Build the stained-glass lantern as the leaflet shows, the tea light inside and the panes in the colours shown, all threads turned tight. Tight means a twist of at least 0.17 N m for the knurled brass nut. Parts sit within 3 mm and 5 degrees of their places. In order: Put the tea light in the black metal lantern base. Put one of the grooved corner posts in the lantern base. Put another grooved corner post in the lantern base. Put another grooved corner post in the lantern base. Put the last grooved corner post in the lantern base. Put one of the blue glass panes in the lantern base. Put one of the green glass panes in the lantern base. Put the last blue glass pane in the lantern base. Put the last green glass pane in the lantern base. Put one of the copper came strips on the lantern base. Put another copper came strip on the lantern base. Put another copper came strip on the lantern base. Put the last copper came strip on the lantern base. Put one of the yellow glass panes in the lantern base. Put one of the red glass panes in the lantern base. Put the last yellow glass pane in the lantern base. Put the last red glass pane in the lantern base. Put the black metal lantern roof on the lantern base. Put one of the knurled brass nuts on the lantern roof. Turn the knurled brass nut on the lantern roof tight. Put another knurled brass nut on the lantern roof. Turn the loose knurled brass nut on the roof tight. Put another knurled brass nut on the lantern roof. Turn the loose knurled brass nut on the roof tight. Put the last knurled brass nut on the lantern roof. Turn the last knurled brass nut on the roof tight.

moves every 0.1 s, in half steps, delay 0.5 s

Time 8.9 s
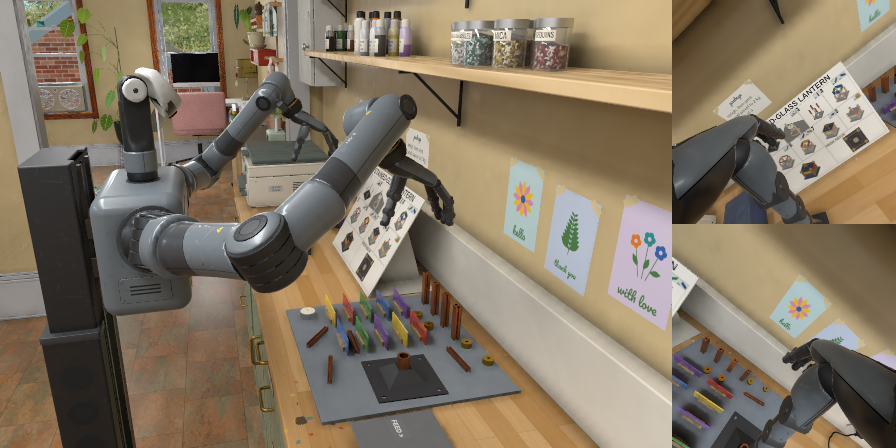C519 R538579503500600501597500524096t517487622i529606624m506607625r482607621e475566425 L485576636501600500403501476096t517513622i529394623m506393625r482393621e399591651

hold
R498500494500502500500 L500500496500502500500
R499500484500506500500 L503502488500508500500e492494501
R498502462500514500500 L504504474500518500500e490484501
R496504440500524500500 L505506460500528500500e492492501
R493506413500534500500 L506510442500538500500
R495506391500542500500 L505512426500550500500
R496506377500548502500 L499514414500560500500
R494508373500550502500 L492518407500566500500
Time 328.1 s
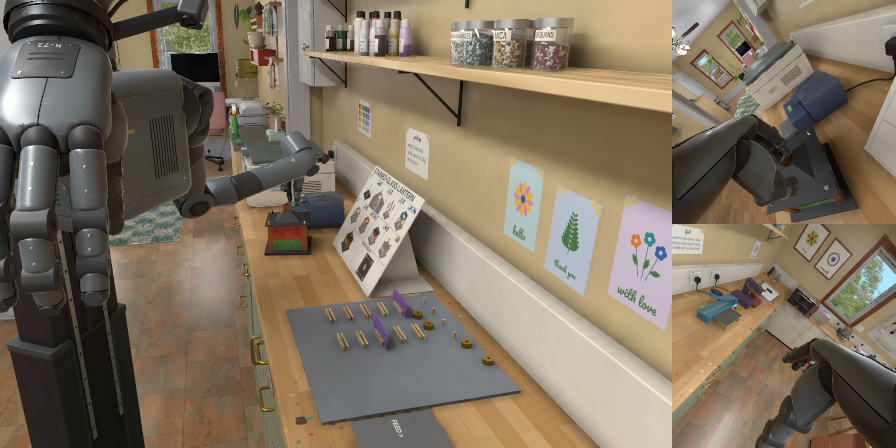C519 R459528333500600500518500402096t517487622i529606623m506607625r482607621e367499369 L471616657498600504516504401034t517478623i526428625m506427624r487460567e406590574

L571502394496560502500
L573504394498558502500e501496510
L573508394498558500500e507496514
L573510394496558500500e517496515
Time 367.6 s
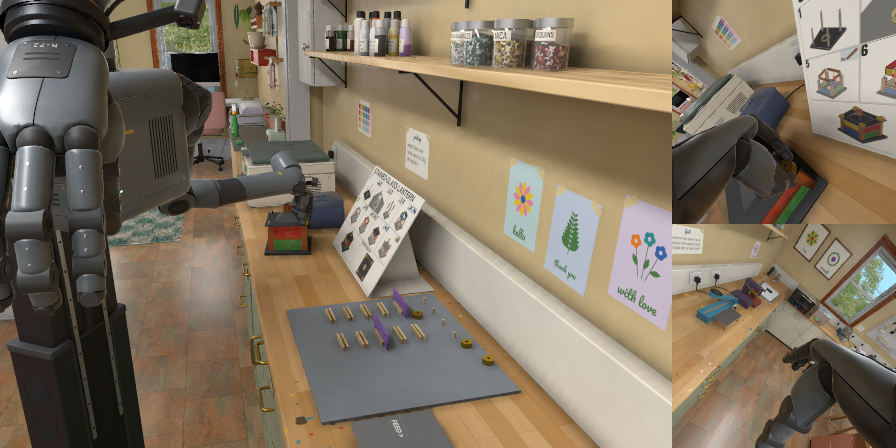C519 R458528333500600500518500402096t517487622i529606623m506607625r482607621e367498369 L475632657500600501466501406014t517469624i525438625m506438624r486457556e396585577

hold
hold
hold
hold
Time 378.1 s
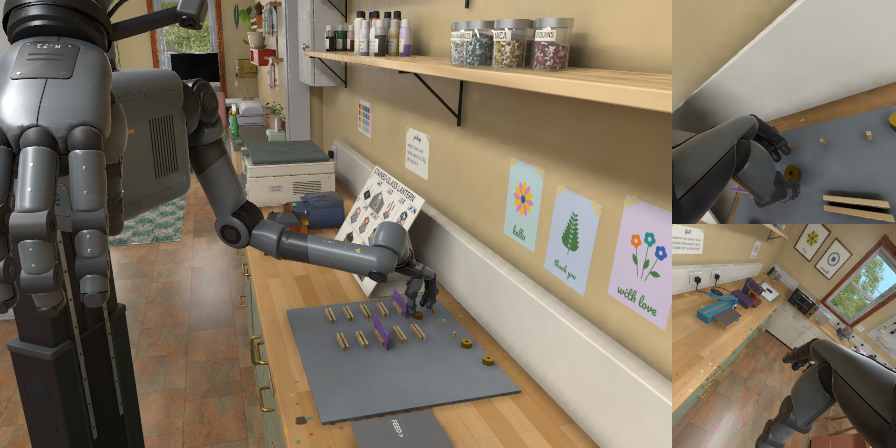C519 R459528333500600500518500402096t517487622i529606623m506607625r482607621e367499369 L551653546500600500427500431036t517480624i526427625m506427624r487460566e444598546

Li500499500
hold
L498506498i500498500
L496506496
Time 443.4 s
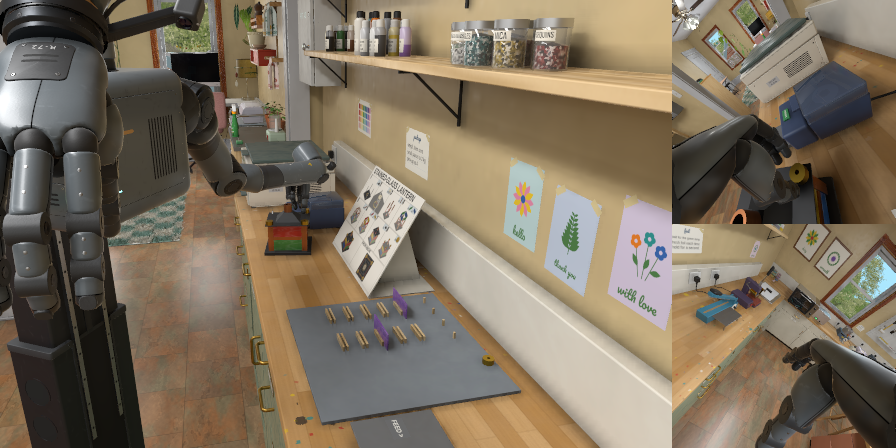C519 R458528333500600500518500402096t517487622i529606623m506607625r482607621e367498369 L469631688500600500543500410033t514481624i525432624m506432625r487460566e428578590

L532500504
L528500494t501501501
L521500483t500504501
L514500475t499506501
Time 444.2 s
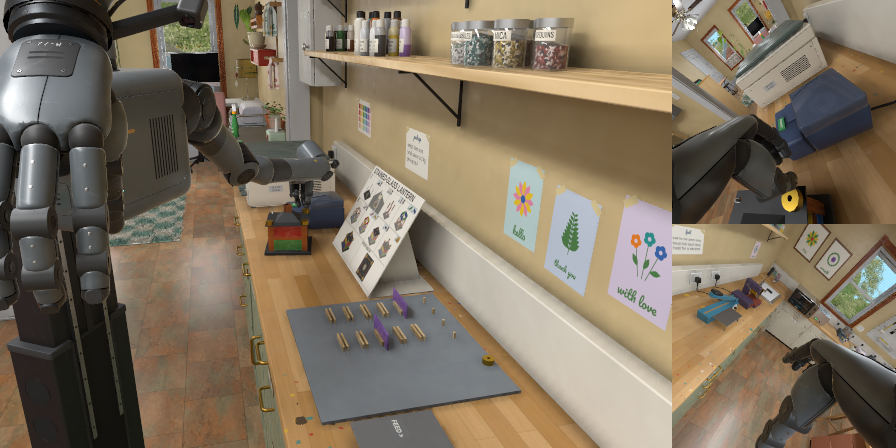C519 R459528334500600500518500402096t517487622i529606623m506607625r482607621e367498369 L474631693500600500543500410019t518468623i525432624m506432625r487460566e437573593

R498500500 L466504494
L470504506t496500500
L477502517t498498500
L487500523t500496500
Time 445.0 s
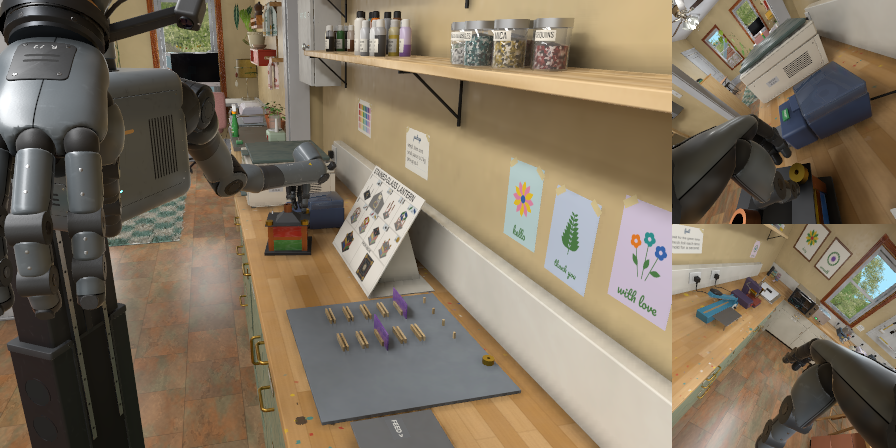C519 R458528333500600500518500402096t517487622i529606623m506607625r482607621e367498369 L469631687500600500543500410032t514481624i525432624m506432625r487460566e428579590

R500500502 L532500504t505498500
R500500500 L532498494t505501500
L525500482t504503501
L516500475t502506501
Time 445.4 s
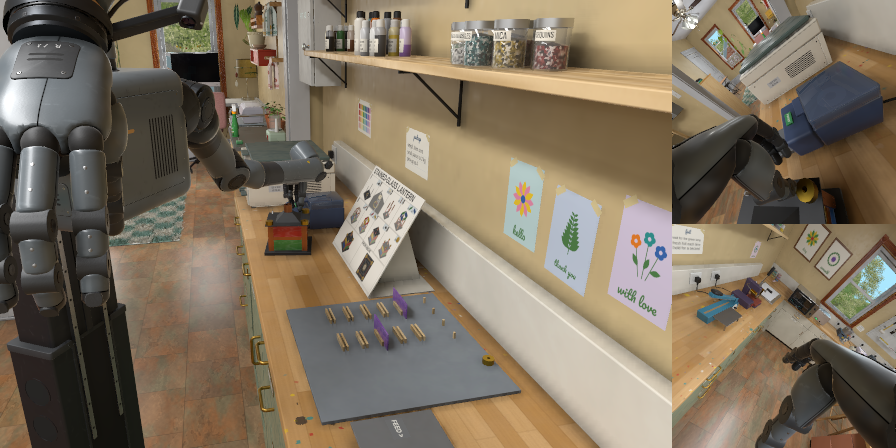C519 R459528333500600500518500402096t517487622i529606623m506607625r482607621e367498369 L469631692500600500543500410028t512476624i525432624m506432625r487460566e433574593

L506500470t500509502
L492500469t498510502e469522490
R500500498 L480502475t496509502
L469504486t495508501
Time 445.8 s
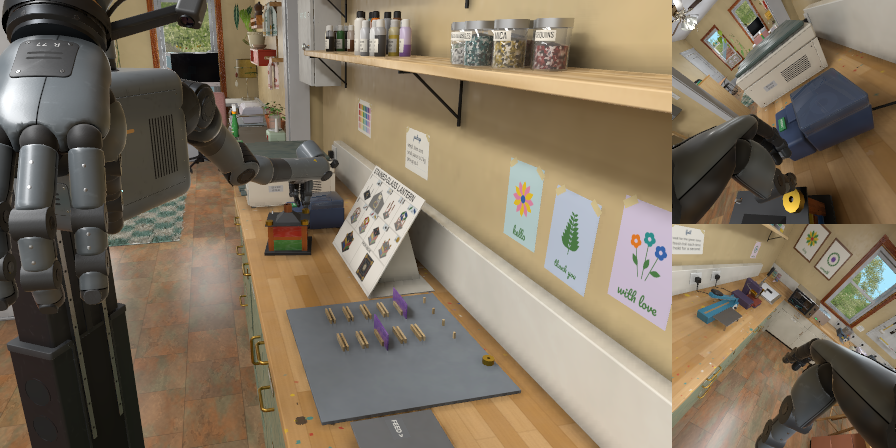C519 R459528334500600500518500402096t517487622i529606623m506607625r482607621e367498369 L474631693500600500543500410020t518468622i525432624m506432625r487460566e437573593

R500498502 L466506496
L470506506t495501500
R502500504 L473504516t496497499
L482500525t498494499
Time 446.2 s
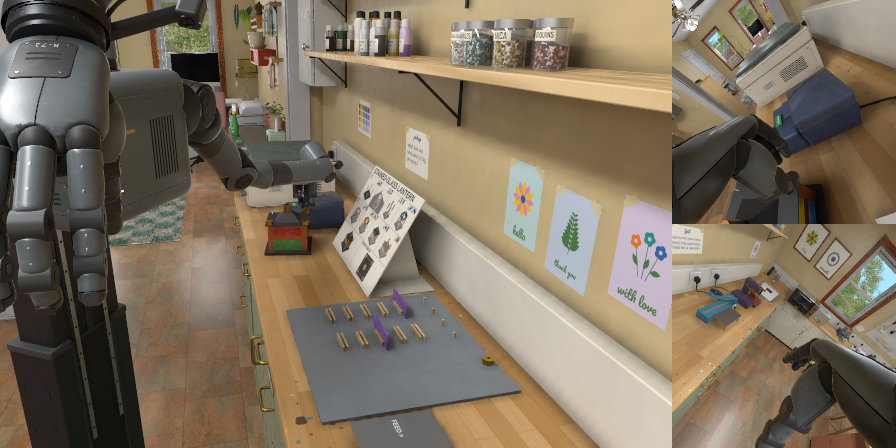C519 R458528333500600500518500402096t517487622i529606623m506607625r482607621e367498369 L476630687500600501543501409025t521474624i525432624m506432625r487460566e432577591

R500500500 L496500526t501492499
L511500523t502494500
R500500500 L517500519t503495500
R500500500 L525500512t503497500
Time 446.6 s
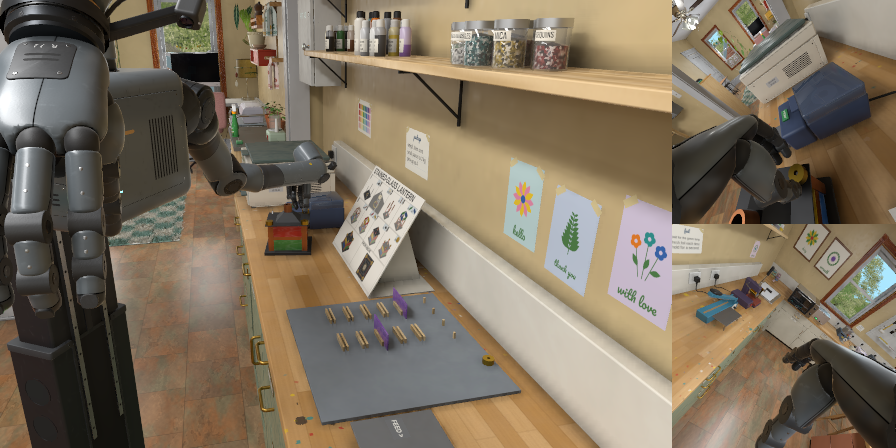C519 R458528333500600500518500402096t517487622i529606623m506607625r482607621e367499369 L470631687500600500543500410034t515482624i525432624m506432625r487460566e428578591

L530500502t503499500
L527500492t502501500
R498500498 L521500483
R498500498 L515502477t501506501
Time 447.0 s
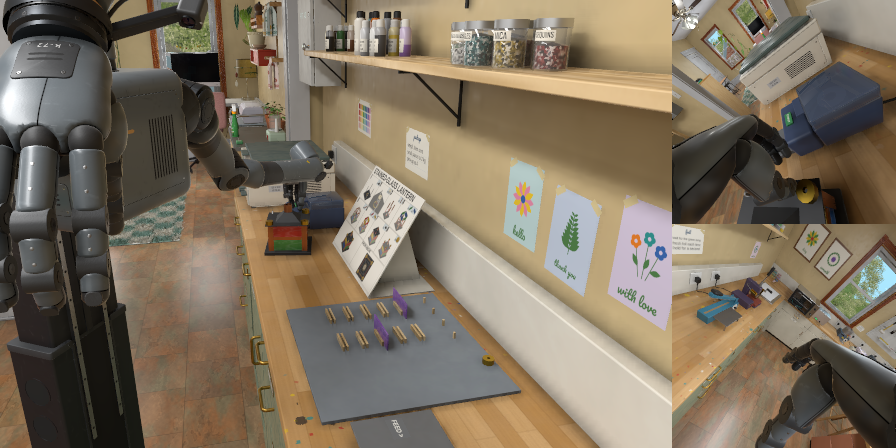C519 R459528333500600500518500402096t517487622i529606623m506607625r482607621e367499369 L469631693500600500543500410026t514474623i525432624m506432625r487460566e432574594

L508502470t500509502
L498506462t498511502
L493506459t496512502
R500500500 L488506473t496510501
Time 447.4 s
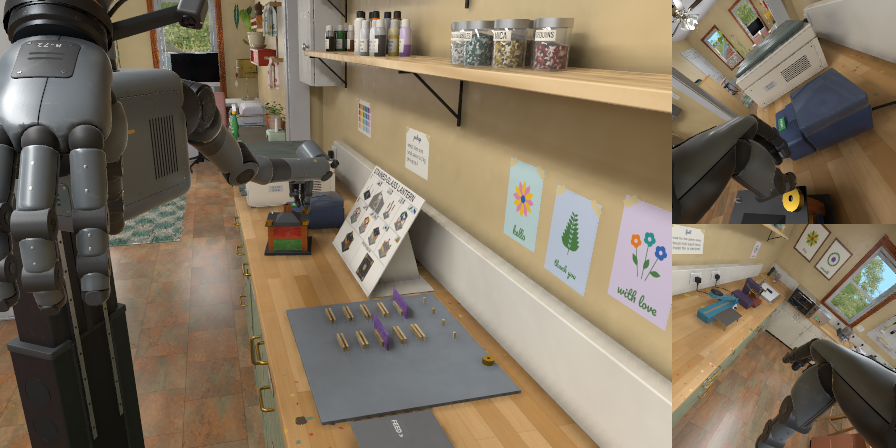C519 R459528333500600500518500402096t517487622i529606623m506607625r482607621e367498369 L474631693500600500543501410020t517468622i525432624m506432625r487460566e436573594

Lt498501500
Lt500497500
R502500502
Lt500497500
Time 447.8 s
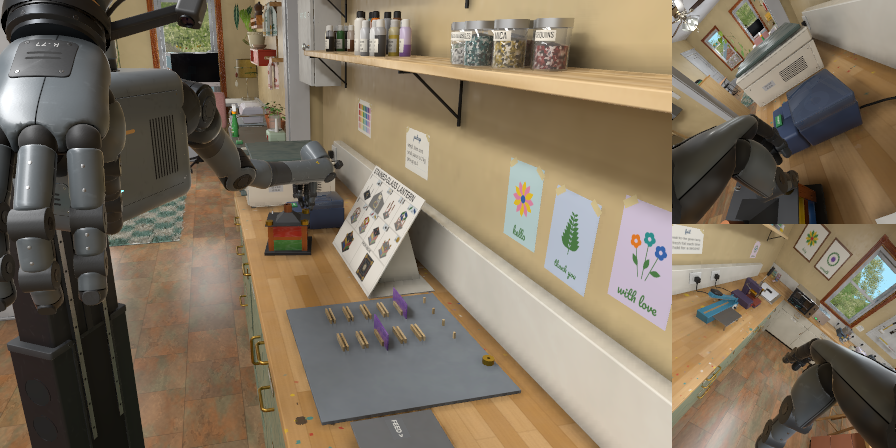C519 R459528333500600500518500402096t517487622i529606623m506607625r482607621e367498369 L476631685500600501543501410027t518476624i525432624m506432625r487460566e432578590

hold
L490498503
L473496510
L467498516
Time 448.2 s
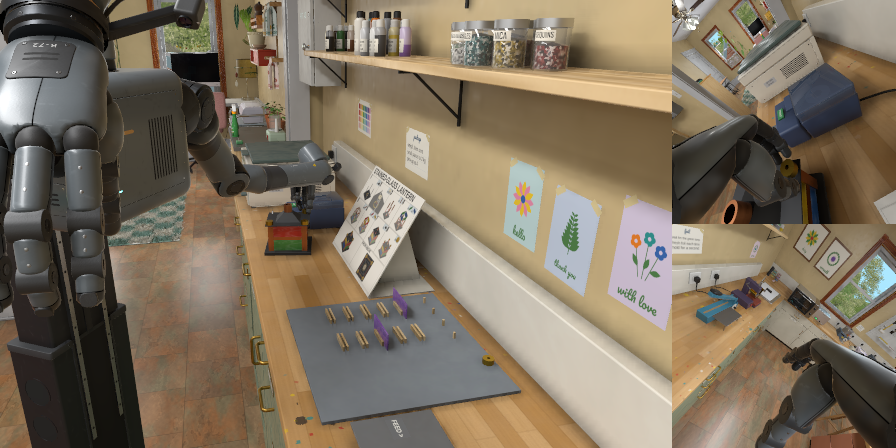C519 R458528333500600500518500402096t517487622i529606623m506607625r482607621e367499369 L475631684500600501543500410028t516477624i525432624m506432625r487460566e431579589

L471500518
L481500523t501495499
L490500527t502493499
L502502530
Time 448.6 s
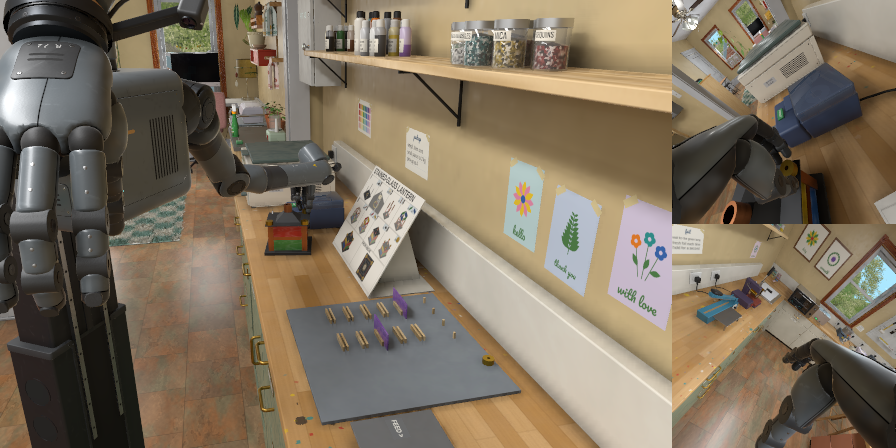C519 R459528333500600500518500402096t517487622i529606623m506607625r482607621e367499369 L474631685500600500543500410027t516475624i525432624m506432625r487460566e429579590

L512502527t503493499
L523502517t503496499
L530500508t502499499
R500500498 L528500498t500502500
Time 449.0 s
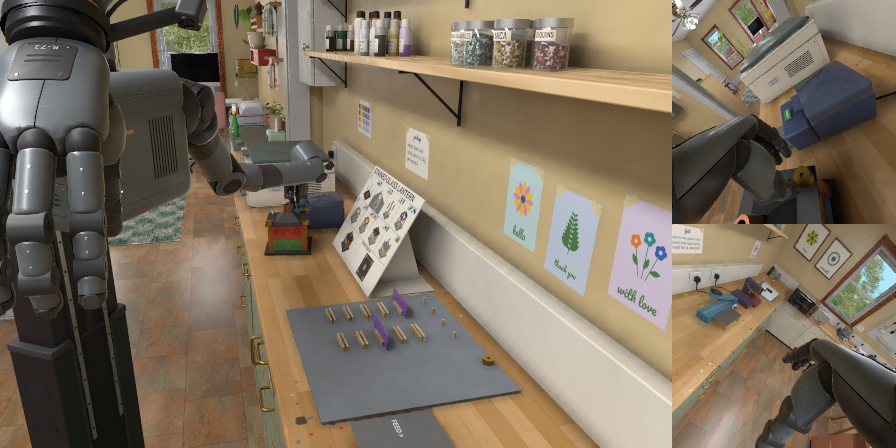C519 R458528333500600500518500402096t517487622i529606623m506607625r482607621e367499369 L468631689500600500543500410030t515479624i525432624m506432625r487460566e429577592

L523498487t499503501
L515498479t499505501
L508500474t499507502
L498504472t498510502
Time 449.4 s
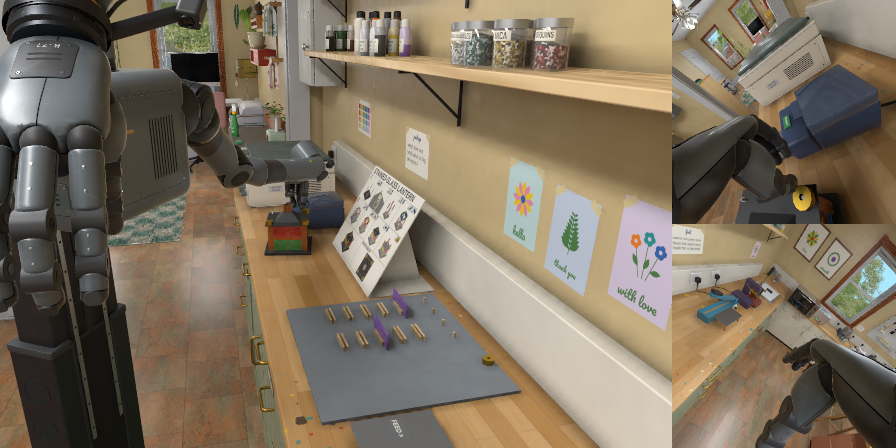C519 R459528334500600500518500402096t517487622i529606623m506607625r482607621e367499369 L471631694500600500543500410023t518471623i525432624m506432625r487460566e435573594

L488506471t496511502
R500502498 L473504476t495510501
L467504488t494508501
L466504502t495504500
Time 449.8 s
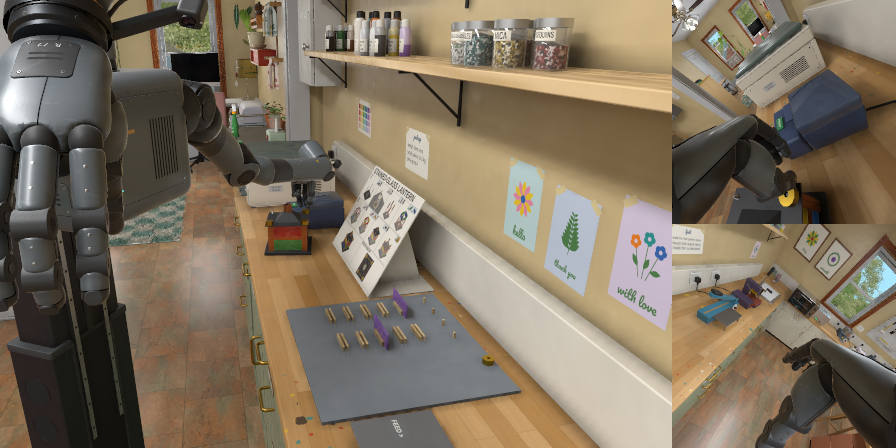C519 R459528333500600500518500402096t517487622i529606623m506607625r482607621e367498369 L476630691500600501543501410019t519467622i525432624m506432625r487460566e436575593

L473502512t497500500
L485500519t499497500
L492500524t502495500
L502500526t503494499
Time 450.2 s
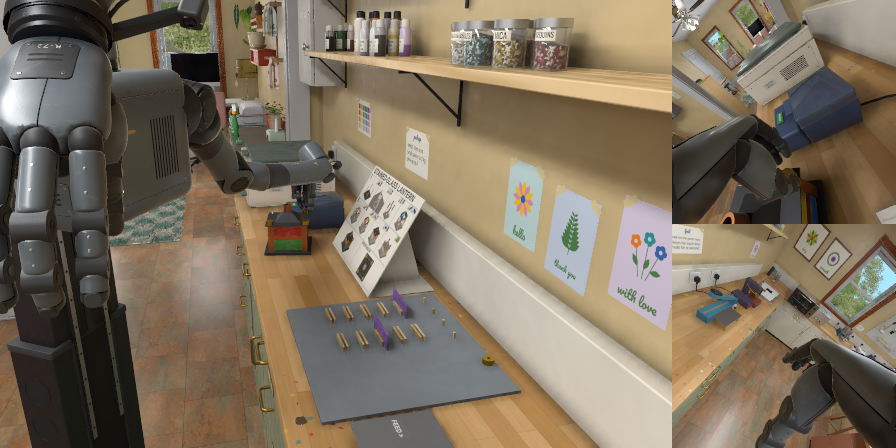C519 R459528333500600500518500402096t517487622i529606623m506607625r482607621e367499369 L474630686500600501543501410030t518479624i525432624m506432625r487460566e430579590

L513500523t504494499
L523500517t505495499
R500498502 L529500510t505497500
L532500498t505499500
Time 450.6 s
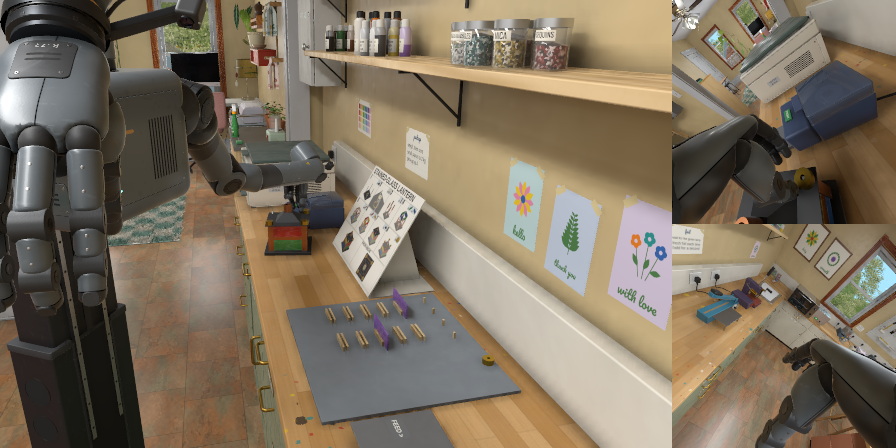C519 R459528333500600500518500402096t517487622i529606623m506607625r482607621e367499369 L468631689500600500543500410032t513481624i525432624m506432625r487460566e429577591

L525500488t501501500
L517500479t500503501
L508500474t499506501
L496502474t498507501
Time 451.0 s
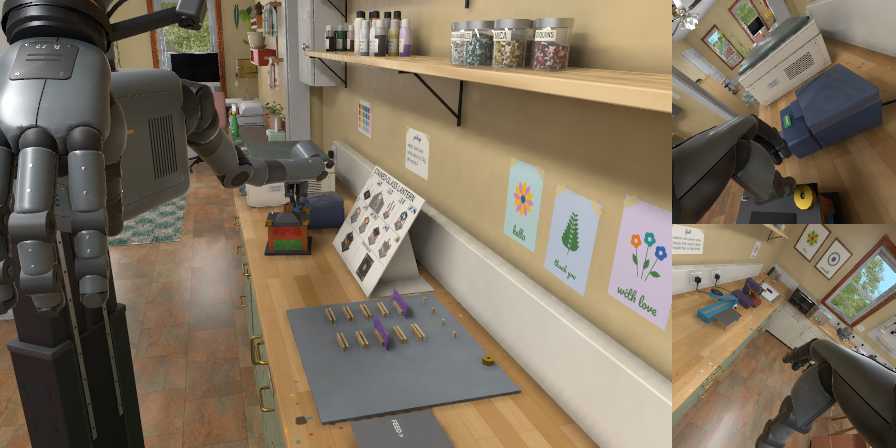C519 R458528333500600500518500402096t517487622i529606623m506607625r482607621e367499369 L472631694500600500543500410024t517473623i525432624m506432625r487460566e435573594

R500500500 L484502475t497507501
L475504480t496507501
L469504490t495505501
L468504500
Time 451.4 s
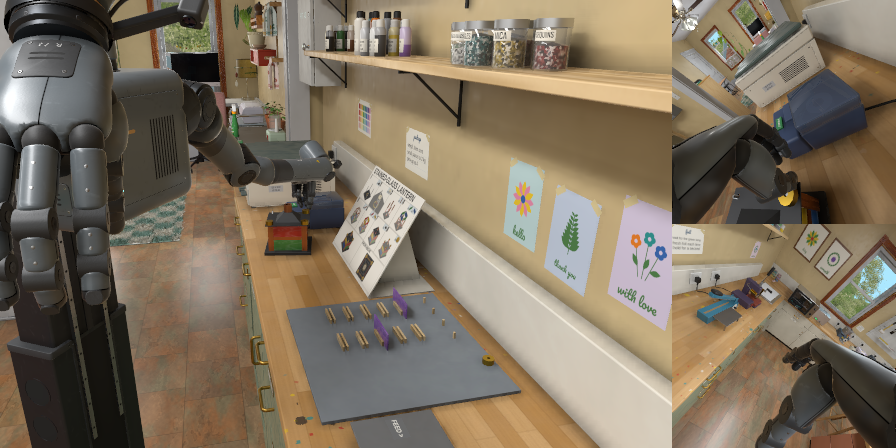C519 R459528333500600500518500402096t517487622i529606623m506607625r482607621e367498369 L476631691500600501543501410021t520469622i525432624m506432625r487460566e436575592

L469506510t496501501
L481506521t498499500
L490502527t499496500
L502500526t501496500
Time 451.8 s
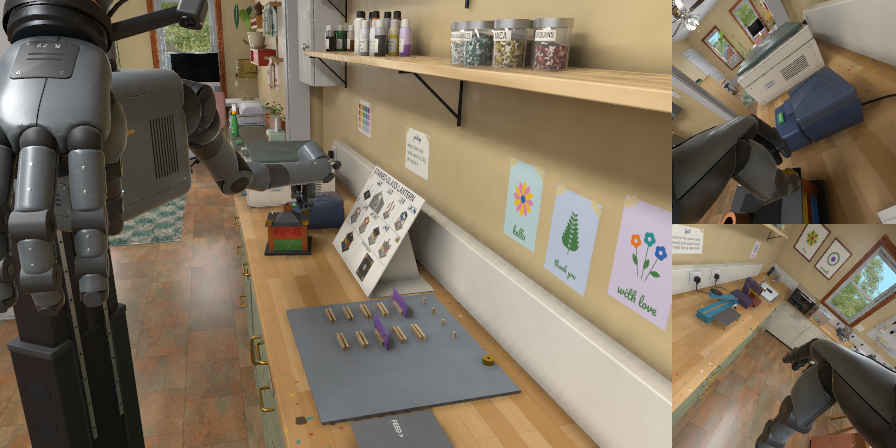C519 R459528333500600500518500402096t517487622i529606623m506607625r482607621e367499369 L474630686500600501543501410028t519476624i525432624m506432625r487460566e430579590

L513500523t502495500
R500500498 L523498515t503497499
L530498508t504498499
L532498498t505500500
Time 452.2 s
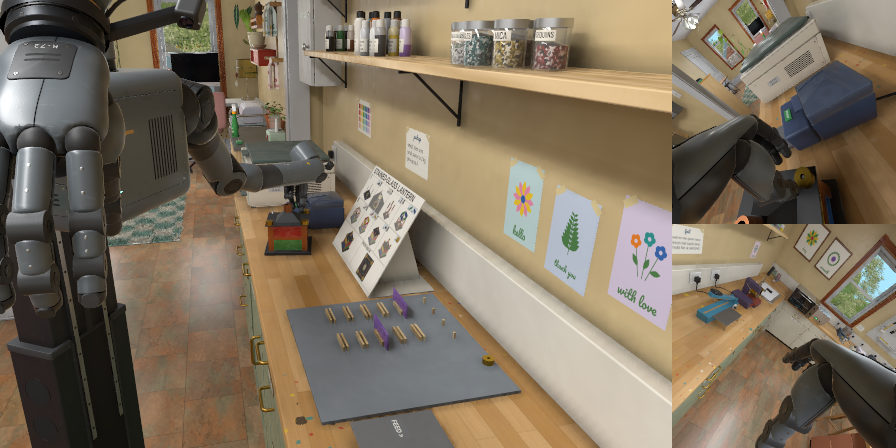C519 R458528333500600500518500402096t517487622i529606623m506607625r482607621e367499369 L468631689500600500543500410031t514479624i525432624m506432625r487460566e429577591

R500502500 L527500488
R500502498 L517500479t502504501
L508502474t501506501
L500504468t499508501e473522488
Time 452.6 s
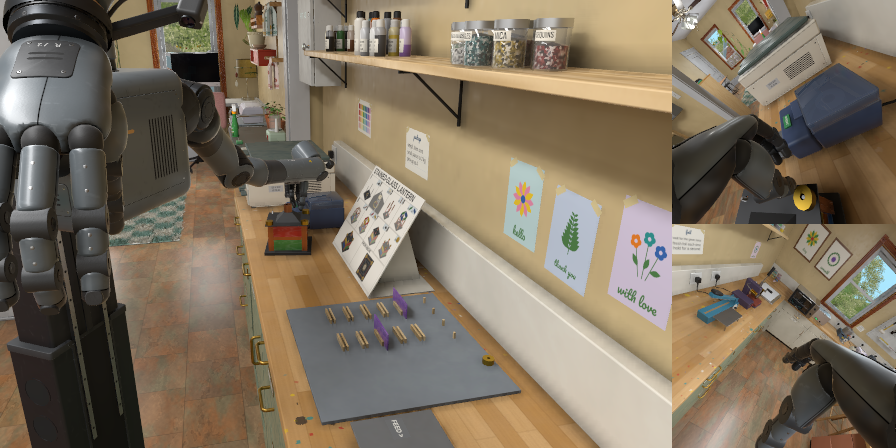C519 R459528333500600500518500402096t517487622i529606623m506607625r482607621e367499369 L470631693500600500543500410024t514472623i525432624m506432625r487460566e435573594

R500500500 L494506462t498509501
R502500500 L490506467t497508501
Lt498503500
Lt498498500
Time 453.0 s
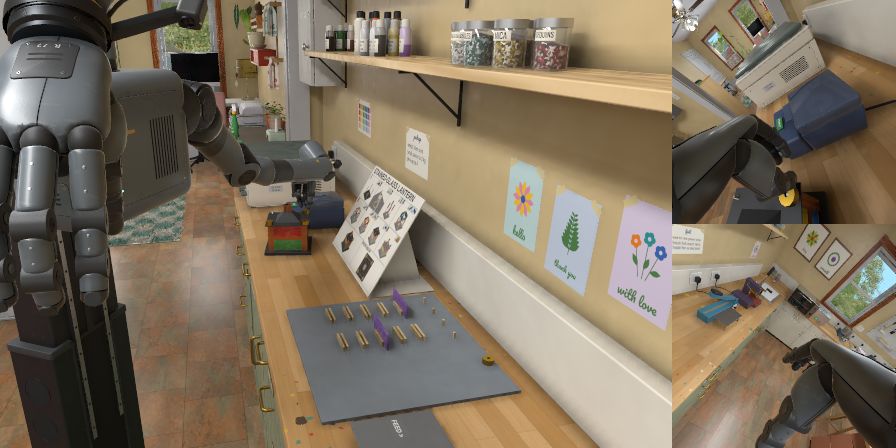C519 R459528333500600500518500402096t517487622i529606623m506607625r482607621e367498369 L476630691500600501543501410020t520468623i525432624m506432625r487460566e436575592

L500500502t499497500
hold
L490498503
L473496510
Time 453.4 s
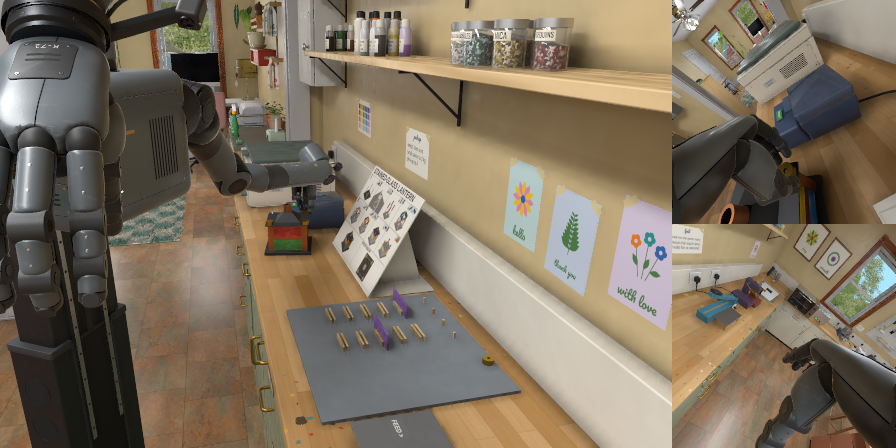C519 R459528333500600500518500402096t517487622i529606623m506607625r482607621e367499369 L475631684500600501543501410029t518478624i525432624m506432625r487460566e430579590

L467498514
L471500518
R498498502 L479502523t500495499
L490502527t501494499
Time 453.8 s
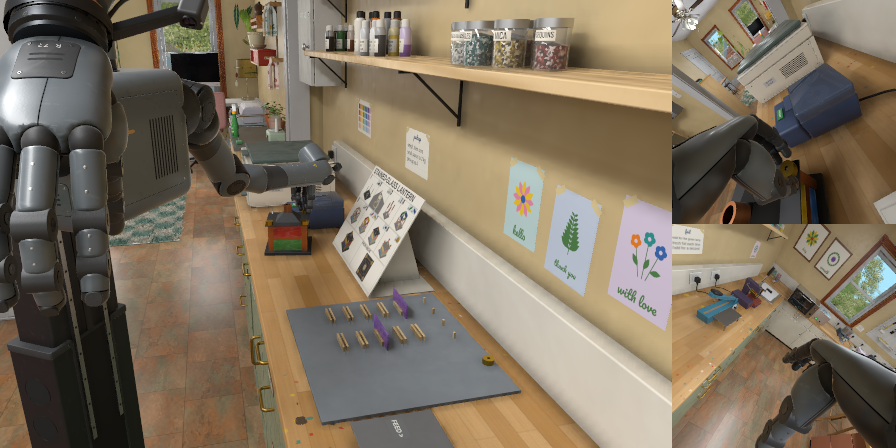C519 R459528333500600500518500402096t517487622i529606623m506607625r482607621e367499369 L475631685500600500543500410027t517475624i525432624m506432625r487460566e430579590

L502504528t502493499
L512504525
L521502517t502497500
L530498508t501499500
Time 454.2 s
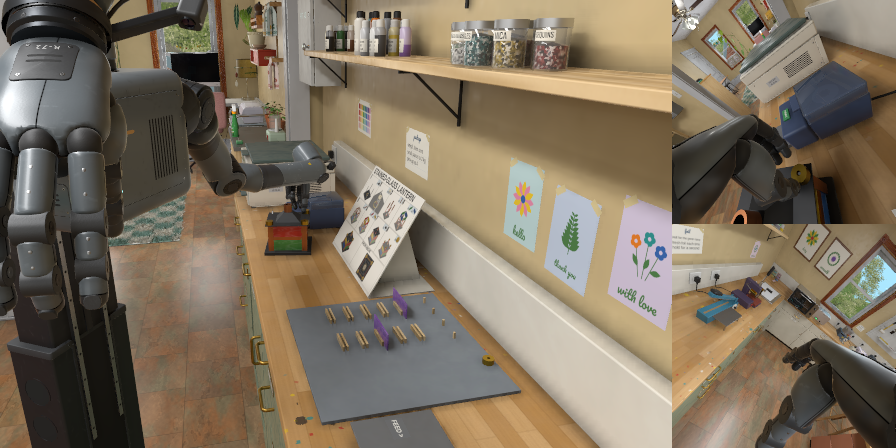C519 R459528333500600500518500402096t517487622i529606623m506607625r482607621e367499369 L469630688500600500543500410030t516479624i525432624m506432625r487460566e428578591

L528498498t500502500
R498500498 L523498487
L515500481t500504501
R498500500 L508502474t499506501
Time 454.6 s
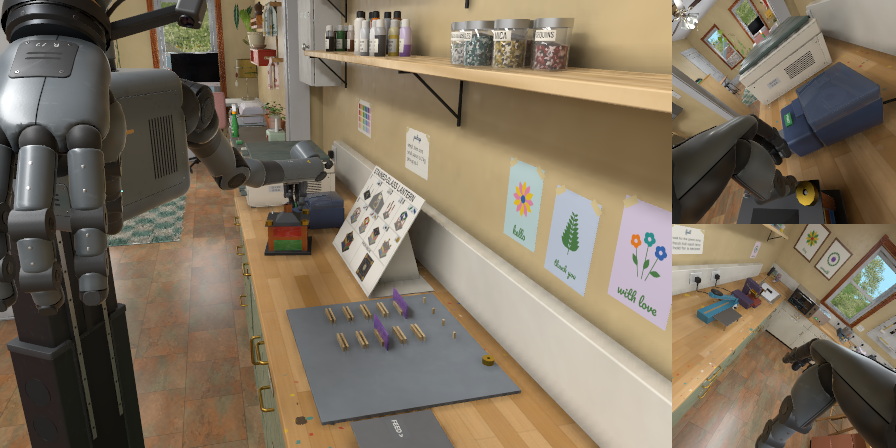C519 R459528333500600500518500402096t517487622i529606623m506607625r482607621e367499369 L469631693500600500543500410024t517473623i525432624m506432625r487460566e433574594

L502504468t498509502
L497506460t496512502
L490506463t495511502
R498500498
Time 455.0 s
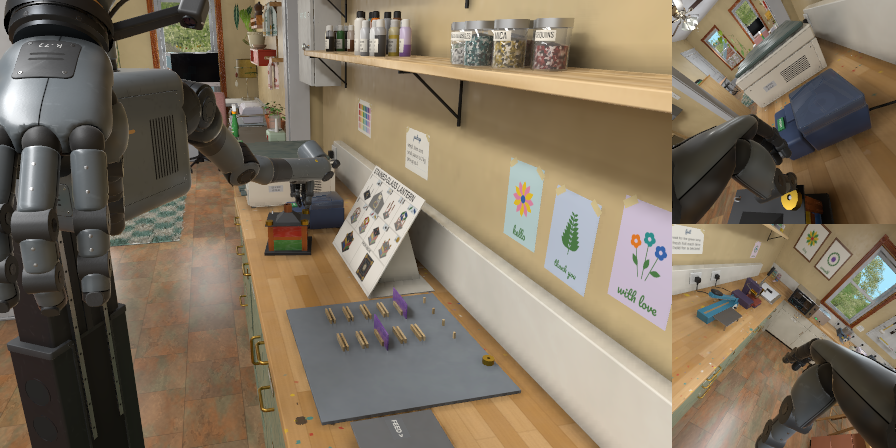C519 R459528333500600500518500402096t517487622i529606623m506607625r482607621e367499369 L475631692500600501543501410020t518469622i525432624m506432625r487460566e436574593

Lt500499500
Lt501496499
L500502502
L500500500500498500500t501495499m500502499
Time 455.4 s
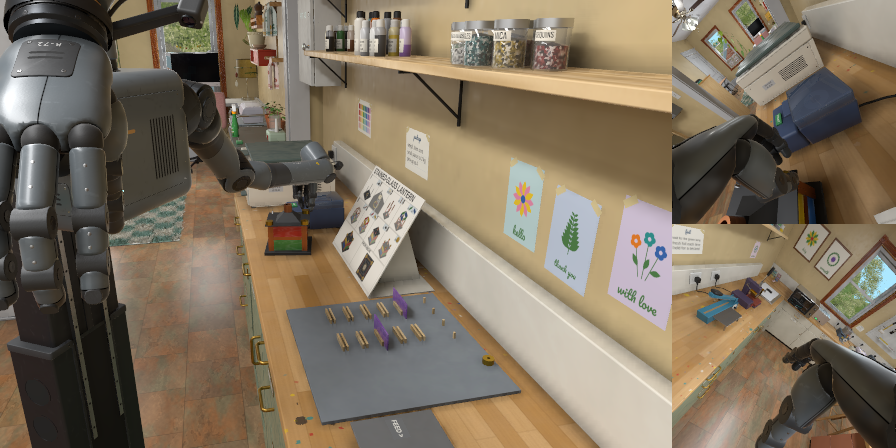C519 R459528333500600500518500402096t517487622i529606623m506607625r482607621e367499369 L476631685500600501543501410027t517476624i525432624m506432625r487460566e431579590

R500502498 L498498498500494500500t501492499i500503500m500504499r500500499
L500498498500490500500t500499500i500501500m500501500r500500501
L500500500500484500500t500494499i500503499m500503499r500500499
L500500502500482500500t500494499i500503499m500503499r500500497
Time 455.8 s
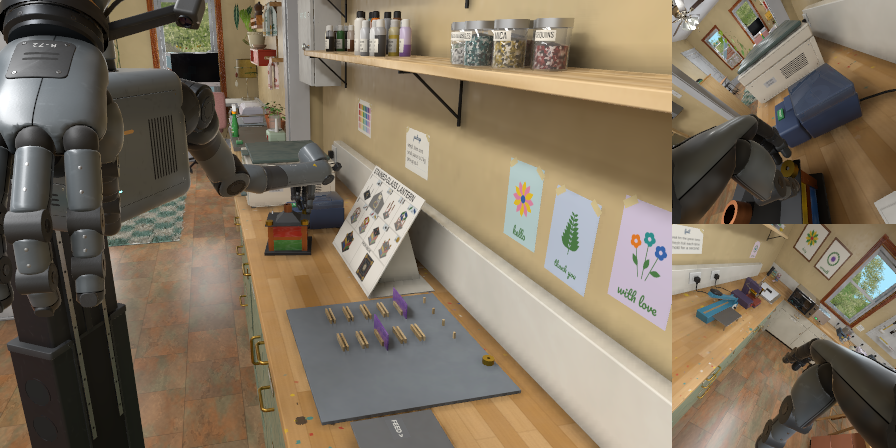C519 R458528333500600500518500402096t517487622i529606623m506607625r482607621e367499369 L475631685500600500543500410028t516476624i525432624m506432625r487460566e431579589

L500502502500480500500t501492498i500504499m500505498r500500497
L500502502500482500500t501496499i500501500m500502500r500500498
L498502502500488500500i500501500r500499499
L498504500500498500500
